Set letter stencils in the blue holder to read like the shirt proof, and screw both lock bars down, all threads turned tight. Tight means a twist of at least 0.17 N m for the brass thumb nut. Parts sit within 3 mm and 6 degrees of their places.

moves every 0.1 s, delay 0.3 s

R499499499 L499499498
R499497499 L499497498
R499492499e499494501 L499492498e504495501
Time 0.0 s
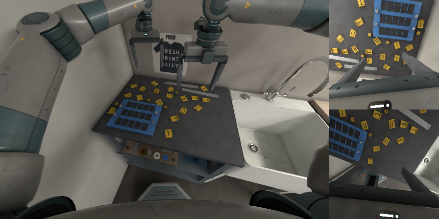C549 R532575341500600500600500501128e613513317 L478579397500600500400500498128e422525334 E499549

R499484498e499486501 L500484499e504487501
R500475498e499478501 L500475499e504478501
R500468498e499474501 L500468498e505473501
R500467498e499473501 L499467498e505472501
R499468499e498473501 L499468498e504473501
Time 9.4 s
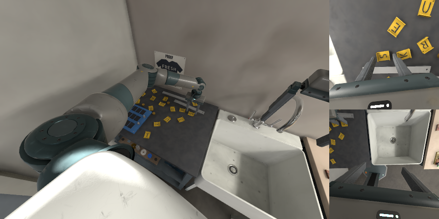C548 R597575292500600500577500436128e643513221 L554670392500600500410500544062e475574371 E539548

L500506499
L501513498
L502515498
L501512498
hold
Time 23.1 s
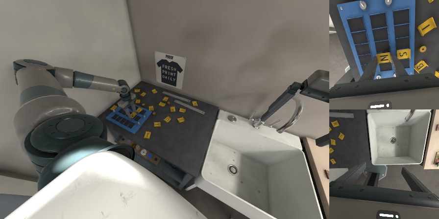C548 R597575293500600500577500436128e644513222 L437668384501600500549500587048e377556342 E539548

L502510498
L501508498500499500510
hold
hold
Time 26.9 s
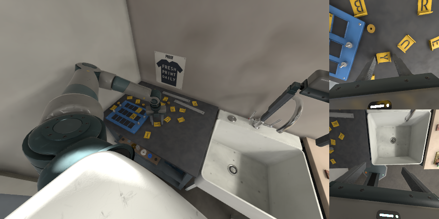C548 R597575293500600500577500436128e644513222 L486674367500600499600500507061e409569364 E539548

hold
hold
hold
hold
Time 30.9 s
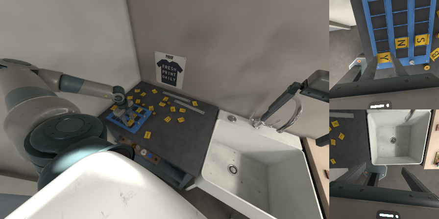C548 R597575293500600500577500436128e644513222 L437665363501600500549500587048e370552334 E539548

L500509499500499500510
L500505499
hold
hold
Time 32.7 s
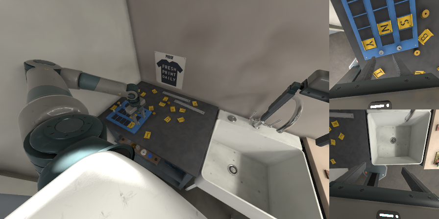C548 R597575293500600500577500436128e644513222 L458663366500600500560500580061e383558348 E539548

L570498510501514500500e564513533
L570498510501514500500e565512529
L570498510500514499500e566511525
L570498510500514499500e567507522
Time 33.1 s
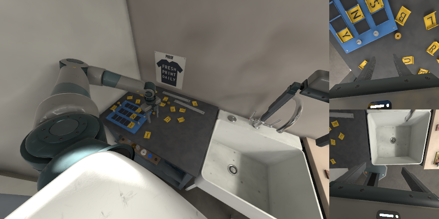C548 R597575293500600500577500436128e644513222 L481662370500600499573500569061e403563362 E539548

L569499509500514499500
L568500509501515500500
L561505508501514500500
L552511506501513499500
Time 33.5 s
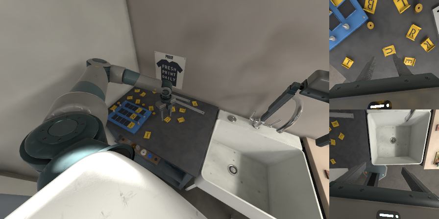C548 R597575293500600500577500436128e644513222 L505662373500600499583500556061e424567370 E539548

L535519504501511499500
L520522502501509499500
L508517501
L502509500
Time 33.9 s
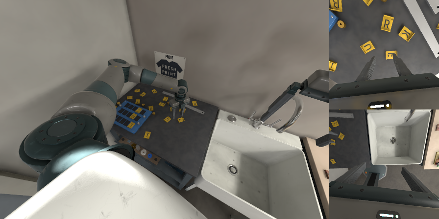C548 R597575292500600500577500436128e643513222 L525664376500600499591501542061e444569374 E539548

hold
hold
hold
L502502499
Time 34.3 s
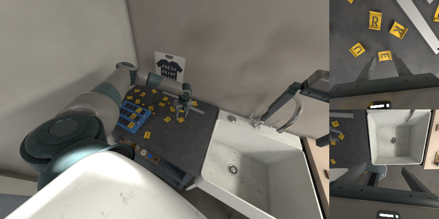C548 R597575292500600500577500436128e644513221 L531670377500600500594500534061e450573374 E539548

L503505499
L503509499
L501510499
L500509499
L499507499
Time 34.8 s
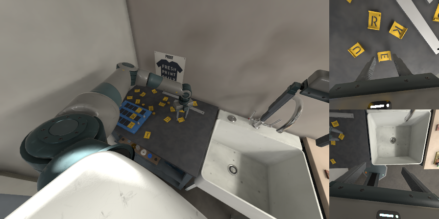C548 R597575292500600500577500436128e644513222 L531671377500600500594500534061e451574374 E539548

L499504499
hold
hold
L500499499500501500484
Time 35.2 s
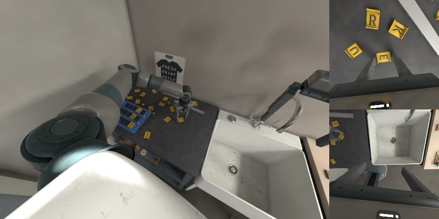C548 R597575292500600500577500436128e644513221 L532674377500600500594500534061e452576373 E539548

hold
hold
hold
L500499499500500500496
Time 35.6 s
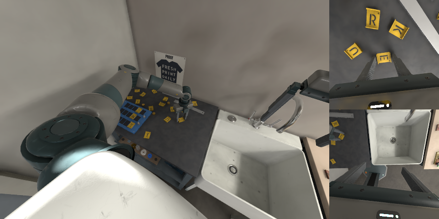C548 R597575292500600500577500436128e644513222 L532675377500600500594500534048e452576373 E539548

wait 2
L499485499
L499471499500499500500e496485503
L495462501500498500500e492479504
L487465502500496500500
L473474506500494500500
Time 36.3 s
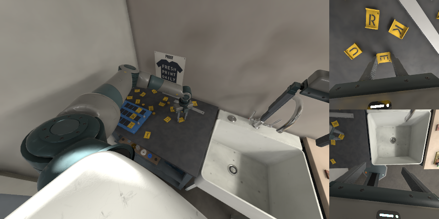C548 R597575292500600500577500436128e644513221 L532674377500600500594500534048e452576373 E539548

L459482510500492500500
L447490514499490500500
L439495516500489500500
L435498517500488500500e447492489
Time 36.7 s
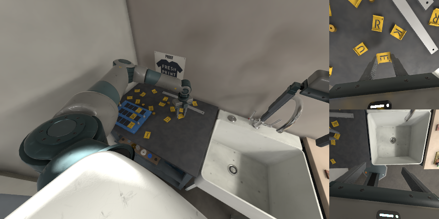C548 R597575292500600500577500436128e643513222 L528663378501600500593499537048e446569374 E539548

L434499518500487501500e448490487
L434499518500487501500
L435499518500487501500
L435500517500487500500
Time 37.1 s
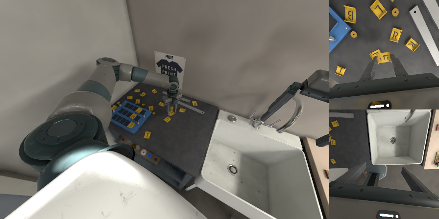C548 R597575292500600500577500436128e644513221 L510661383501600500588499548048e429566372 E539548

L435499517500487500500
L434499517500487500500
L434499517500487501500
L434499517500487501500
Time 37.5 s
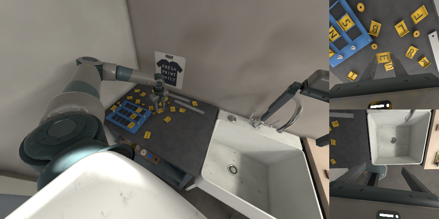C548 R597575293500600500577500436128e644513221 L488661390501600500579500561048e411563366 E539548

L435499517500487501500
L436498518501487500500
L438500517501487500500
L444504515501488500500
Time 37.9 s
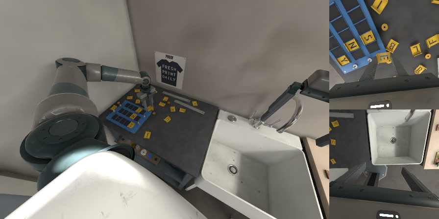C548 R597575293500600500577500436128e644513222 L466661396500600500569500572048e397561358 E539548

L452509512500489501500
L466516508500491501500
L480519504500492501500
L491515502500495500500
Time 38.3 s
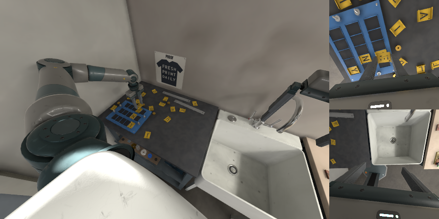C548 R597575293500600500577500436128e644513222 L446662403501600500558500582048e387559351 E539548

L497508500
hold
hold
hold
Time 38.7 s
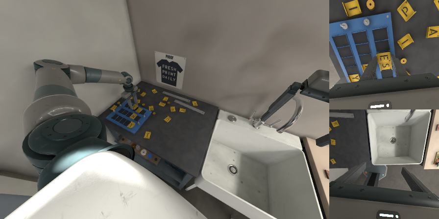C548 R597575293500600500577500436128e644513221 L437667405500600500549500587048e386559350 E539548

hold
L502501497
L503503497
L503505496
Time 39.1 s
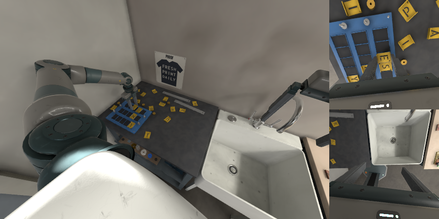C548 R597575293500600500577500436128e644513221 L436668406500600500549500587048e386559350 E539548

L502505497
L501505498
L501505499501501500510
hold
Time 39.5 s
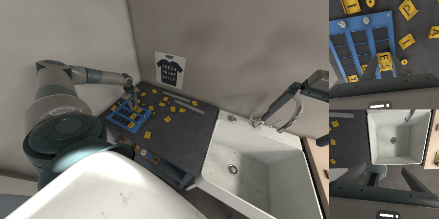C548 R597575293500600500577500436128e644513221 L437670405500600499549500587048e386560350 E539548

hold
L500499499500500500500
hold
hold
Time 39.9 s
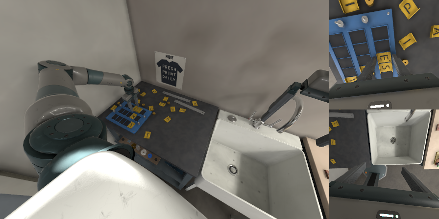C548 R597575293500600500577500436128e644513221 L437672405500600500550500587058e387561351 E539548

hold
L500484498
L502472499
L511472504e502492503
L522483509500499500503
